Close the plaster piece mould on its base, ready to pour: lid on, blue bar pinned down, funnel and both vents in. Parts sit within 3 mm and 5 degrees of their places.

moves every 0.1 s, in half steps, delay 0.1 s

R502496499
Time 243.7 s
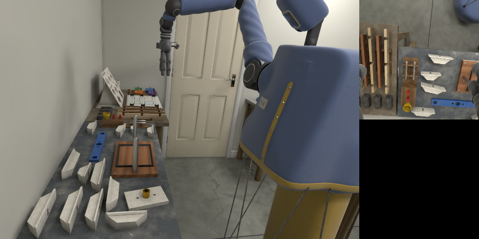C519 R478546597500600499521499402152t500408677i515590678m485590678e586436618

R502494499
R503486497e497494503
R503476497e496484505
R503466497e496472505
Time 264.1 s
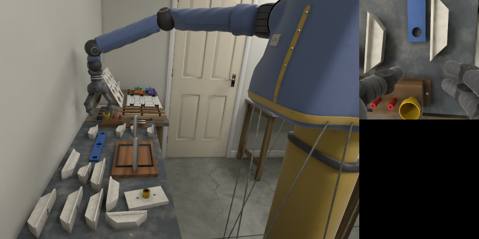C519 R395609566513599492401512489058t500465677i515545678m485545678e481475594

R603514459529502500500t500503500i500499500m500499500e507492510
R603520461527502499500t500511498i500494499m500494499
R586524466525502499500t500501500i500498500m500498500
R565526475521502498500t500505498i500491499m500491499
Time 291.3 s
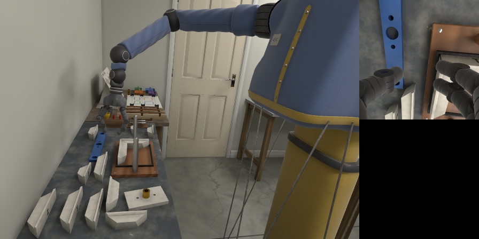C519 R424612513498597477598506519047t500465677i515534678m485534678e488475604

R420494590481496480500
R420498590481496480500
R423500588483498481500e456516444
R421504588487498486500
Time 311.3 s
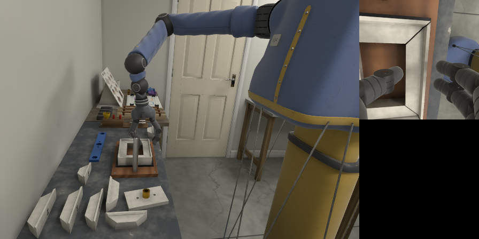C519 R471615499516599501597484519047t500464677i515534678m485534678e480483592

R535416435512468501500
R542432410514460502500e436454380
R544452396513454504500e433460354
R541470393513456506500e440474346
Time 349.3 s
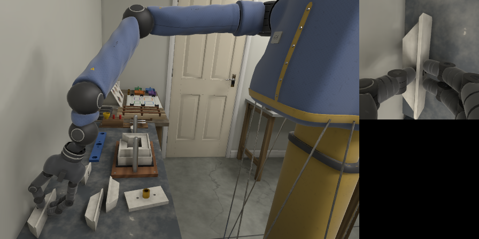C519 R412627392458590491589543518008t500484677i515514678m485516678e460488490

Rt500499500i500495500m500496500
R502498499i500501500m500496500
Rm500496500
Rm500495500
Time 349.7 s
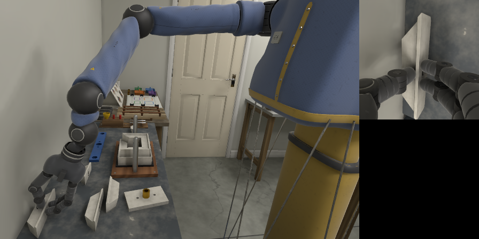C519 R412627392458590491589543518006t500483677i515512678m485512678e460488490

Rt500505498i500496499m500499499
Rt500509497i500493498m500497498
Rt500512495i500491497m500495497
Rm500493497
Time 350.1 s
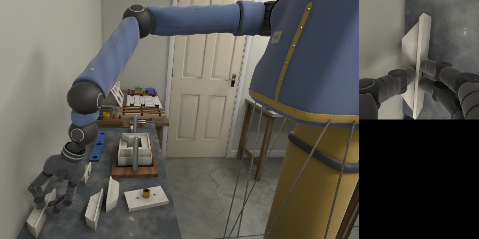C519 R412627391458590491589543518003t500485677i515511678m485511678e460488490

hold
R510498501
R518498503
R524498505i500493497
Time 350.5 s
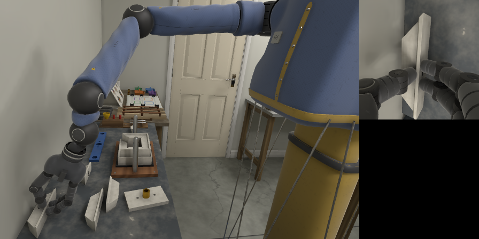C519 R413627392458590491589543518002t500485676i515510678m485510678e460488491

R528498504
R530496504
R532496505
R530496504
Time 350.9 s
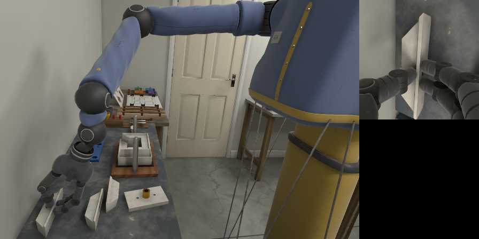C519 R418627393458590491589543518002t500486676i515510678m485510678e460488492

R528496504
R526496503
R522496504
hold
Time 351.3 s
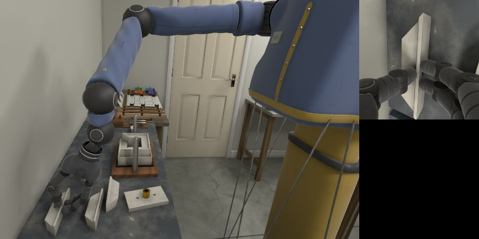C519 R423627394458590491589543518002t500486676i515510678m485510678e459488493

hold
hold
hold
hold
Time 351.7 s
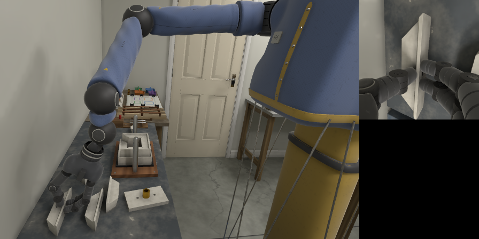C519 R424627394459591491589542518002t500486676i515510678m485510678e459488494

hold
hold
Rt500505499i500496499m500497499
Rt500501500i500499500m500499500
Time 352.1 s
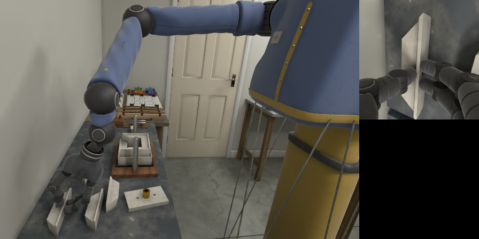C519 R424627394459591491589542518003t500485677i515510678m485510678e459488494

Rt500499500i500502500m500502500
R502496499t500497500i500503500m500503500
Rt500496499i500504499m500504499
Rt500493499i500508500m500508500
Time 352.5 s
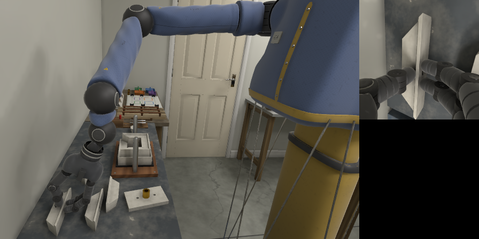C519 R424627394458590491589543518009t500482677i515513678m485513678e459488494

Rt500496499
Rt500498500
hold
Ri500501500m500501500
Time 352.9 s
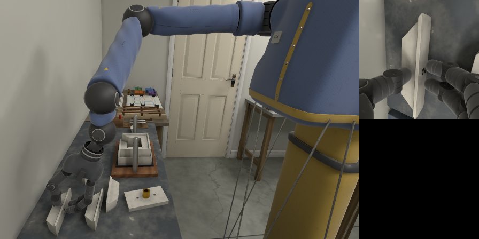C519 R424627394458590491589543518019t500478676i515520678m485520678e459488494

R502494499
R502488499e499492496
R502476499
R502466499
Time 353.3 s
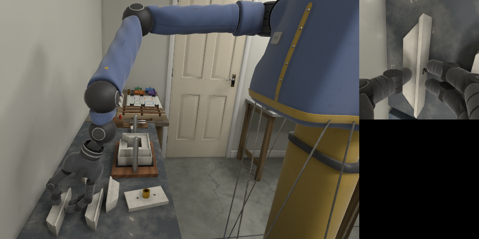C519 R424626394458590491589543518020t500478676i515520678m485520678e459487493

R502464499
R502472499
R503482497
R503492497
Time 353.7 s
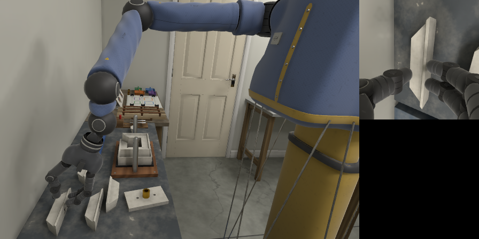C519 R424619394458590491589543518020t500478676i515520678m485520678e459482495

hold
hold
R500490506503500497500t500491500i500509500m500509500
R498484516504500493500t500486500i500514500m500514500
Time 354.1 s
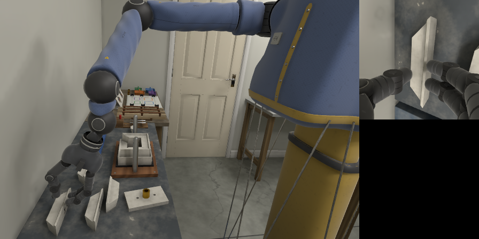C519 R424619395459591491589542519023t500476676i515522678m485522678e459481495

R488478534509502484500t500488500
R481480551515502475500
R476482549521504469500
R476490533523504463500
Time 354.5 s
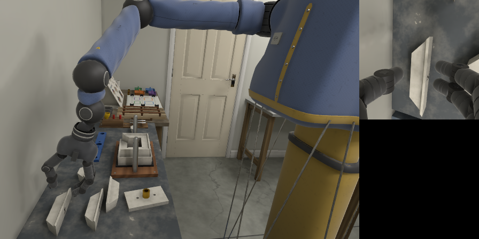C519 R421616403471596499594528520046t500465676i515534678m485534678e458479497

R484496499523504463500
R492500471524504465500
R500504450521504471500
R503508445517504478500
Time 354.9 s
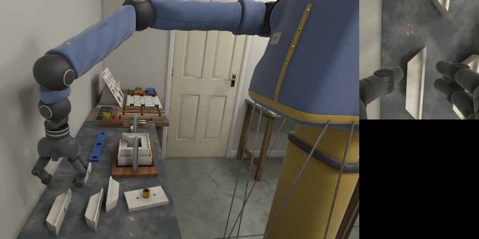C519 R418616401500599516598497520047t500464676i515534678m485534678e463483474

R506510450513502483500
R506510464509502490500
R506510479
R504506493502500501500
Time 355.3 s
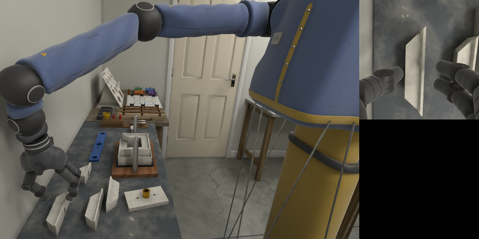C519 R419619393509597522598487518047t500464676i515534678m485534678e471490456

hold
R502498501500500500500
hold
hold
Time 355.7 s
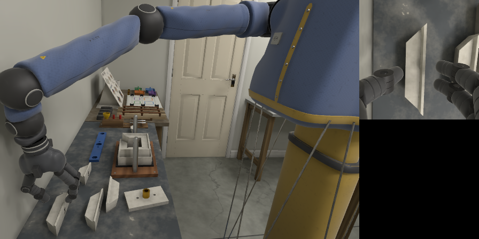C519 R419619393509597522597486518047t500464676i515534678m485534678e473491453

R504496501
hold
R502504501
R500516500
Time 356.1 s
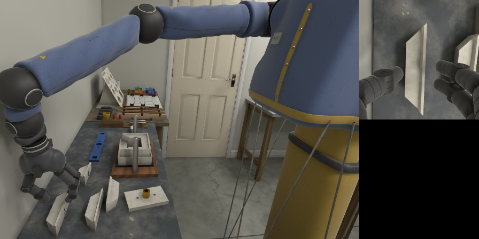C519 R419619393509597522597487518047t500464676i515534678m485534678e473491453

R502532499
R502542501
R504542499
R504530499
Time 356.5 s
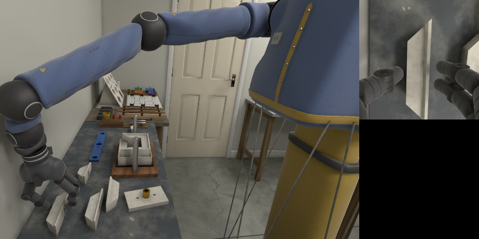C519 R418627393510597522597486518047t500464676i515534678m485534678e475497450

R504516501
hold
hold
hold
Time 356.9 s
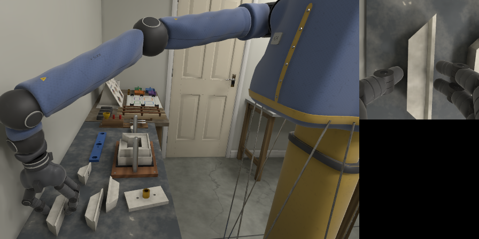C519 R418630393509597522597486518047t500464676i515534678m485534678e477501448

hold
hold
R507498504
hold
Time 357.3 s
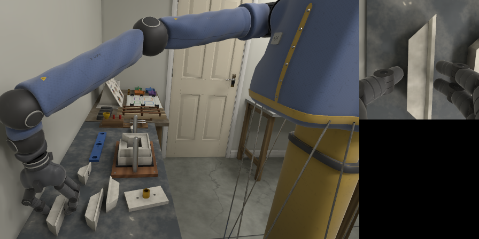C519 R418630393509597522597487518047t500464676i515534678m485534678e477501448

hold
hold
Rt500505500i500495500m500495500
hold
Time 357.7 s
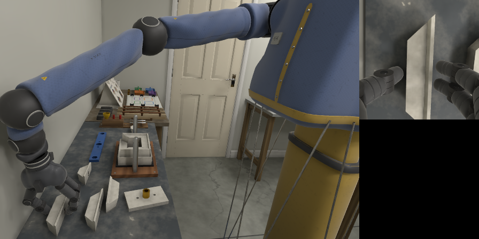C519 R419630393509597522597487518047t500465676i515534678m485534678e477500449

Rt500505500i500495500
Rt500505500i500495500m500496500
Rt500505500i500495500m500496500
Rt500505500i500495500m500496500
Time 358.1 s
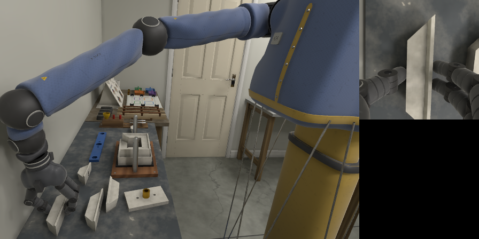C519 R419630393509597522597487518034t500471676i515527678m485528678e477500449

Rt500499500i500499500m500496500
Rt500502500i500499500m500499500
Rt500512496i500491497m500492498
Rt500523492i500483495m500485495
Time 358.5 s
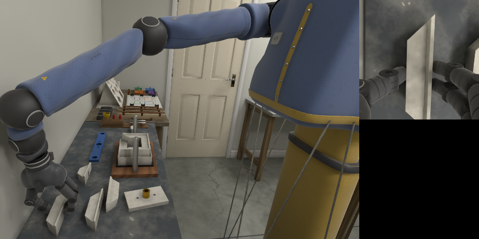C519 R419630393509597522597487518032t500472677i515526678m485526678e477500449

R504494501t500527488i500479492m500480492
R504484501t500526489m500480493
R507470506t500526489i500478492
R510450522m500480493e473456538
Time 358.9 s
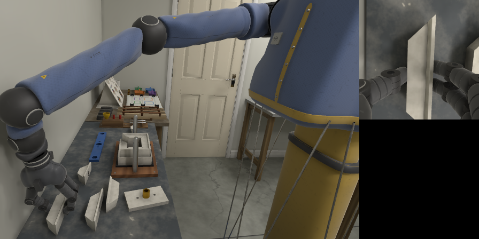C519 R419629393509597522597487518028t500475676i515525678m485525678e476500449

R515436542e457440565
R519426564e450428590
R524432577e456420596
R524440577499506498500e462432589
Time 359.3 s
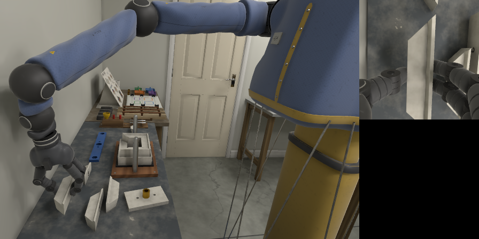C519 R421616403508597522598488518028t500475676i515525678m485525678e467486465

R523450571501516498500e474452578
R524454569501532498500
R523456571501550498500
R520458574501562496500e485456583
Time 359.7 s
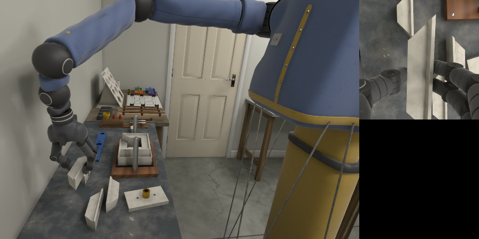C519 R426606418511597520599488502028t500475676i515525678m485525678e460473485

R522462575501568496500e489450584
R522460571501570498500
R522466569501568498500e493498612
R519472566501568498500e499488599
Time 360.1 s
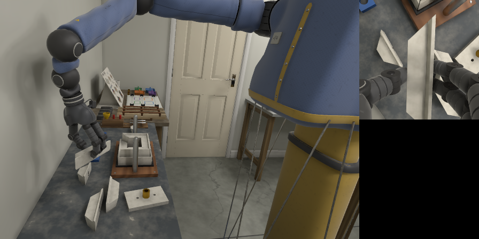C519 R430599433520597512589487456028t500475676i515525678m485525678e457465508

R517470563501570498500e503490607
R519472557501568498500e507506608
R523478558501568498500e512524620
R519476557499568498500e518522619
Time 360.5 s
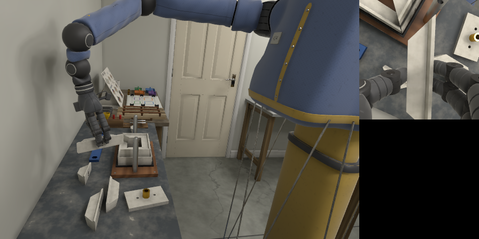C519 R435593448524597500551487415028t500475676i515525678m485525678e459464538

R519478557499568498500e523520615
R518480555501568498500
R518482553500568500500
R519484551500568500500
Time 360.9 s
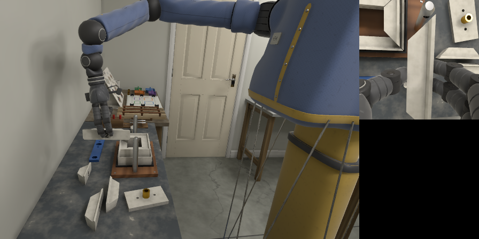C519 R437590458522597489510487401028t500475676i515525678m485525678e463467556

R521486552501568498500e539522598
R519488549499568498500e542518595
R519490549498568499500
R519494549500568500500
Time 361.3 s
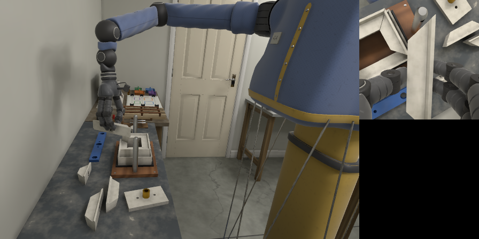C519 R441587469514597479461486409028t500475676i515525678m485525678e472471578

R519498549500568500500
R518500547500568500500
R518506545500568500500
R517512542498566499500
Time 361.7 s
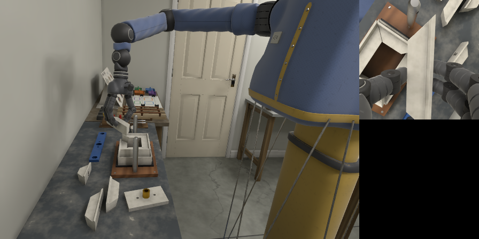C519 R444588480502597475422486439028t500475676i515525678m485525678e482476595

R518520540498562499500
R515526533500554500500
R513534527500540500500
R509544519500522500500
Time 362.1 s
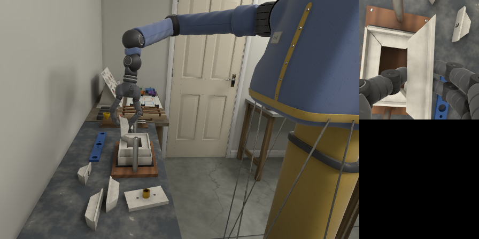C519 R446593488492597475404486477028t500475676i515525678m485525678e490481606

R506548514
R506540508500502500500
R504524501
R504508499
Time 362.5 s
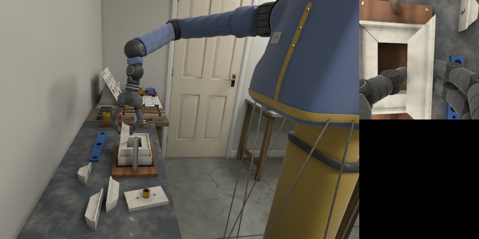C519 R447603491491597476402487484028t500475676i515525678m485525678e492487608

R502500499
hold
hold
hold
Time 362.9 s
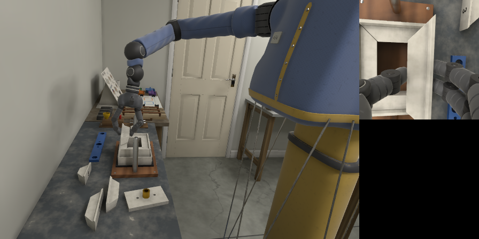C519 R447604491491597476402487483028t500475676i515525678m485525678e492488608

hold
R501494496
hold
R501494496
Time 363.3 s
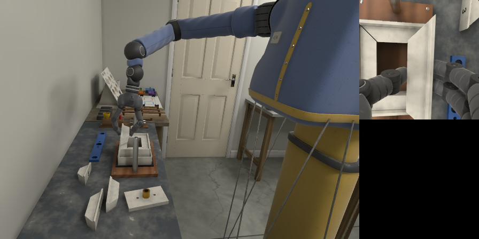C519 R447604490491597476402487483028t500475676i515525678m485525678e492488607

hold
hold
R502498499e502514501
R502508499501500502500e504514507
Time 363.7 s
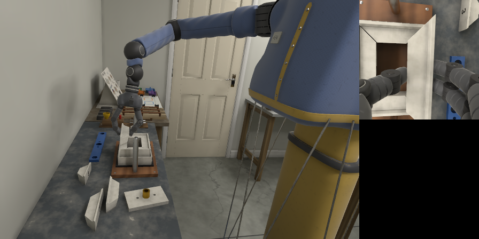C519 R447604490491597476402486483028t500475676i515525678m485525678e492488607

R502518499499500504500
R501530498499500504500
R504544499
R506542500499500502500
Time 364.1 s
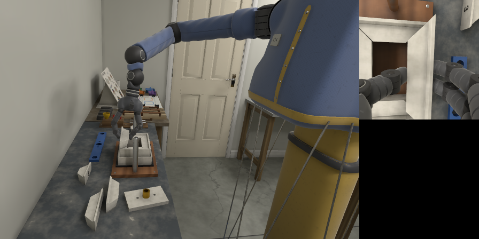C519 R447611490489596476403485483028t500475676i515525678m485525678e492493607

R507534498
R504522499
R502514499
hold
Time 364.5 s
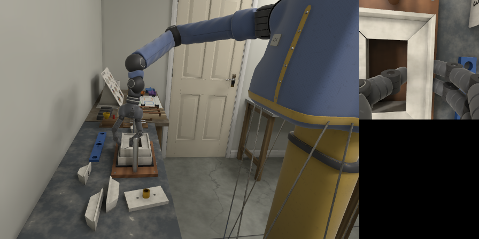C519 R447617490489596475403484484028t500475676i515525678m485525678e493496607

hold
hold
hold
R503494497
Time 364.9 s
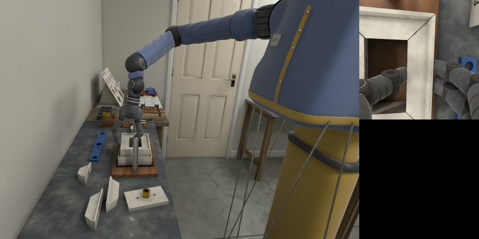C519 R447617490488596475403484484028t500475676i515525678m485525678e493496607

hold
R503494497498500499500
hold
R504498499
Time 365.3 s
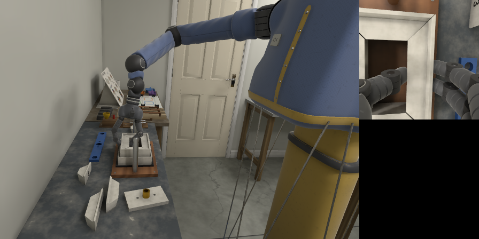C519 R447617490489596475403484484028t500475676i515525678m485525678e493496607

hold
R502498499
hold
hold
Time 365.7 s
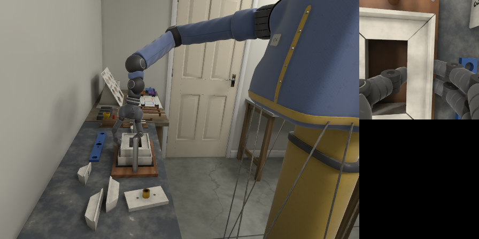C519 R447617490489596475403484484028t500475676i515525678m485525678e493496607

Rt500519493i500483494m500484494
Rt500507498i500494498m500494498
Rt500499500i500501500m500501500
Rt500498500i500502500m500502500
